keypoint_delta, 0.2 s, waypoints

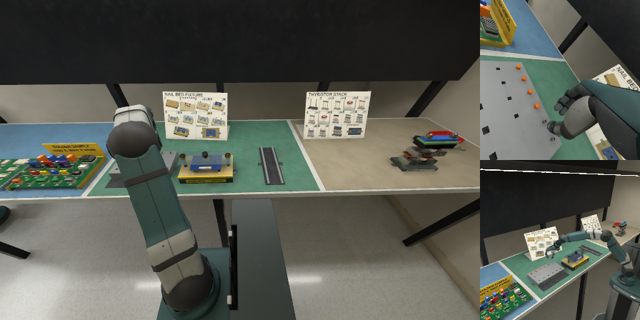R -454 511 680, 0 100 0, -47 0 88, 23, tips 15 27 124, 21 65 125, 4 65 125. Base. Head -92 43. Camera 648, 0 68 73, 100 0 0

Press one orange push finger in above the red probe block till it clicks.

R473514512503500497497500504t500501500i500501500m500501500 B500500500
